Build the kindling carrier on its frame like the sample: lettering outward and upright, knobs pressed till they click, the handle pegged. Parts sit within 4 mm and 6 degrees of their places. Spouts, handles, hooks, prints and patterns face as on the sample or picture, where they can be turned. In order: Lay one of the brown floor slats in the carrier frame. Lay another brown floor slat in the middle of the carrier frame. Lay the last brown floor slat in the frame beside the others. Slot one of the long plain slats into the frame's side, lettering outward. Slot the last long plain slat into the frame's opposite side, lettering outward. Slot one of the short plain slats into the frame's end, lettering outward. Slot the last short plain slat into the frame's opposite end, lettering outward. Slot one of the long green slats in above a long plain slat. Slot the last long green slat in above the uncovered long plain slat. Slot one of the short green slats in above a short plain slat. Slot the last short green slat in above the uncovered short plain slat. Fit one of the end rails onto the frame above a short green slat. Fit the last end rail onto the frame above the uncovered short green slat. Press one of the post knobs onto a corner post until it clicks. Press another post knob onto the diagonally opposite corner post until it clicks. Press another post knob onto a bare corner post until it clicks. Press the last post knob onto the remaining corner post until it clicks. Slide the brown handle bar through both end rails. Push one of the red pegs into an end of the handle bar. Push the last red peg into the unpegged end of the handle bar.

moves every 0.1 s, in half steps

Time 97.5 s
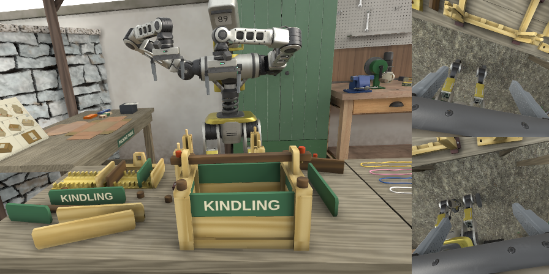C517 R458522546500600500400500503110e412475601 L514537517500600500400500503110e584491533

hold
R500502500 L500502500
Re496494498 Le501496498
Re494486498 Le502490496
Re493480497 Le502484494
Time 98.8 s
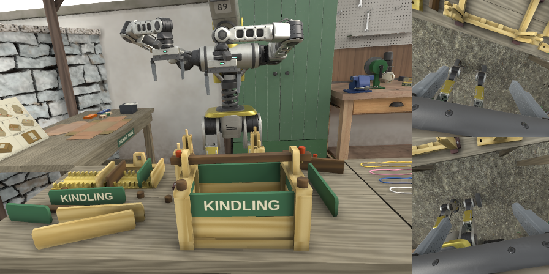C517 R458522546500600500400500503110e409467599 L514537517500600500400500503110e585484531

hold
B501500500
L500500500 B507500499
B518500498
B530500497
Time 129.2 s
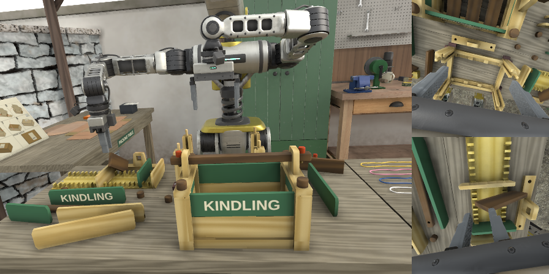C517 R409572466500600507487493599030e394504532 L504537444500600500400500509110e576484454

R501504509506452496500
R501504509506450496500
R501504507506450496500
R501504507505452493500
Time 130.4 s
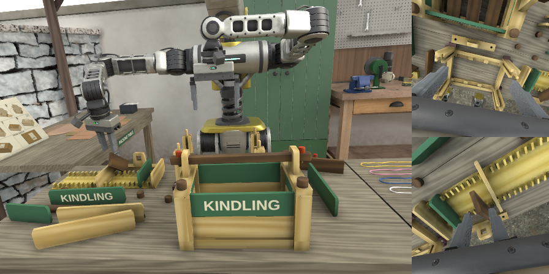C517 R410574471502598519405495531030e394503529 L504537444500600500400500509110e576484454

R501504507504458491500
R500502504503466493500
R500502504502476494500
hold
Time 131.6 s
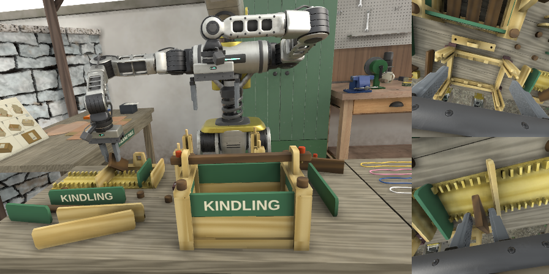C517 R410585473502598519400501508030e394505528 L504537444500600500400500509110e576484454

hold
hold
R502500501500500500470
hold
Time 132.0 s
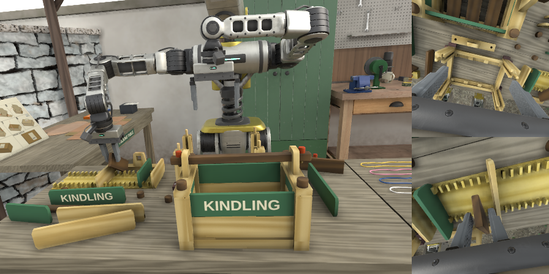C517 R410585473502598519400501508013e394505528 L504537444500600500400500509110e576484454

hold
hold
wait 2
R499498502497500501500
R500494504496500500500
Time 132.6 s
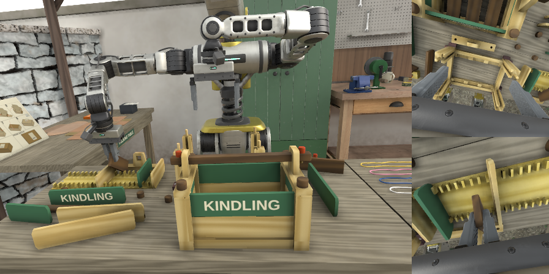C517 R410584473502598518400500509011e394505529 L504537444500600500400500509110e576484454

R500492504496500500500
R499490506496500500500
R499486506495500502500
R501484507495500502500
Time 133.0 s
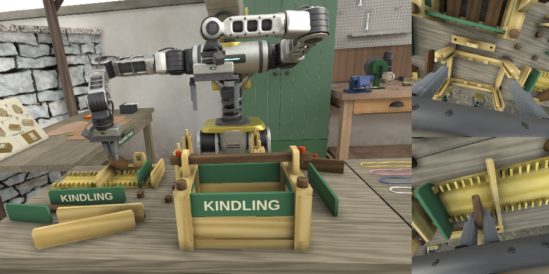C517 R410584474502599514400500509011e394505532 L504537444500600500400500509110e576484454

R501484507495500502500
R501486507496498500500
R501486509496498500500
R501486509496500500500
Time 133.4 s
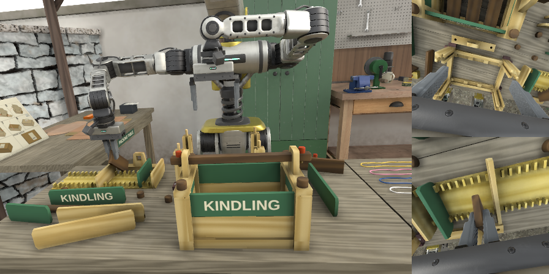C517 R410583475502599510400501508011e394506536 L504537444500600500400500509110e576484454

R501486509497500501500
R501486507497500501500
hold
hold
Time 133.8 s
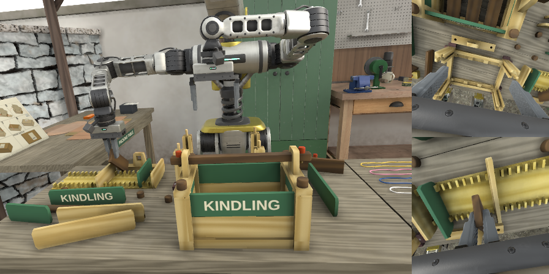C517 R410582475501600507400501509011e394506539 L504537444500600500400500509110e576484454

R500490504
hold
hold
R500490504499500502500
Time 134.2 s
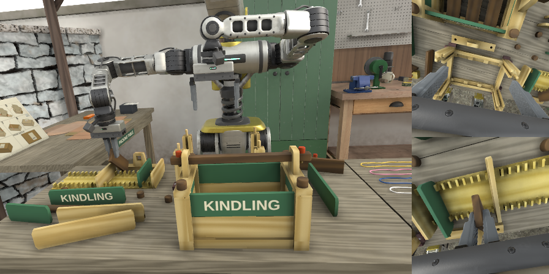C517 R410582476501600507400501509011e394506539 L504537444500600500400500509110e576484454

R499490506497500501500
R499488506497498501500
R499488506497498501500
R499488506497500503500
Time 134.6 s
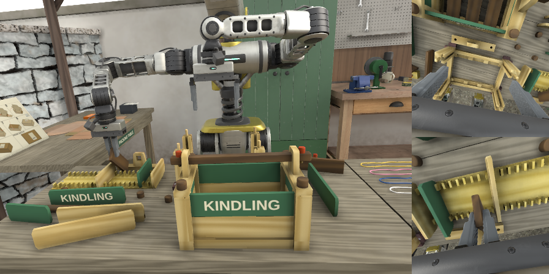C517 R410582476501600504400501508011e394507542 L504537444500600500400500509110e576484454

R501488509495500502500
R501486509
R501488509495500502500
R501488509
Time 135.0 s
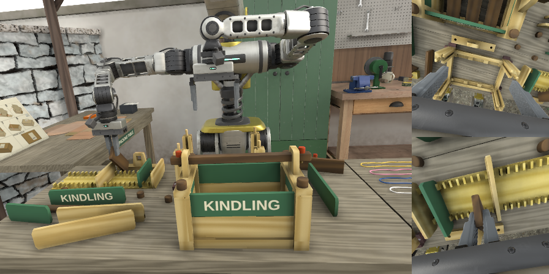C517 R410581477500600500400500509011e394507545 L504537444500600500400500509110e576484454

R501488509497500501500
R501488509496498500500
R499492506495498502500
R499498502497500501500
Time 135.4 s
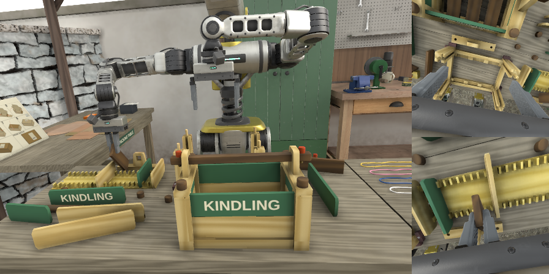C517 R410579479500600497400500508011e395508549 L504537444500600500400500509110e576484454

hold
hold
hold
R500476500 L503506508501508507465
R503450499 L505516519500518515500
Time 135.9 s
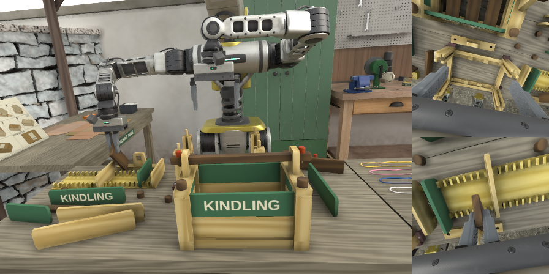C517 R410577479500600497400500508011e395508549 L504538445498600501401498511095e577485454

R518420494500500496500e502508505 L510526533499530528500
R537402490499498491500e499506493 L512532542498540536500
R567406481500494485500 L513534545493544541500
R596424474501492478500 L514536548490546544500
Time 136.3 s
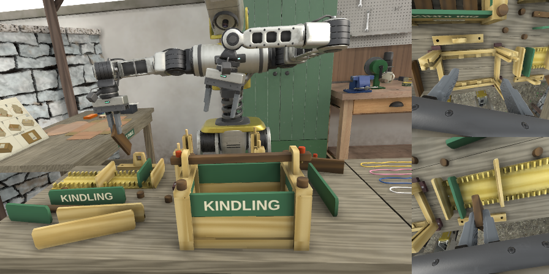C517 R418559477506600496400506506011e395508548 L507544453474597501410475537075e593493453

R617452465498492473500 L514536549488546543500
R627476463497490471500 L514534548486542542500
R631492463497490471500 L512530542484536537500
R633498463496490470500 L511524535485528530500
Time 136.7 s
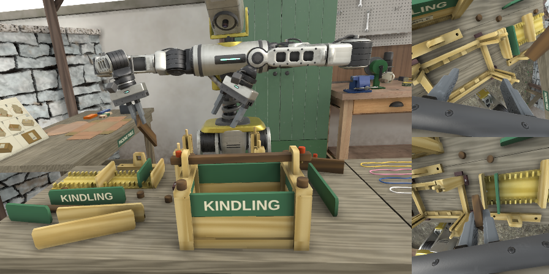C517 R444552469526597496403526499011e394503533 L510551463447584504437457565075e611507458

R633502463494492469500e508476425 L509516525489520521500
R632502461494492467500e512476420 L504510515494512515500
R630500460494492469500e519480415 L501506507497506507500
R627502463494492469500e526490413
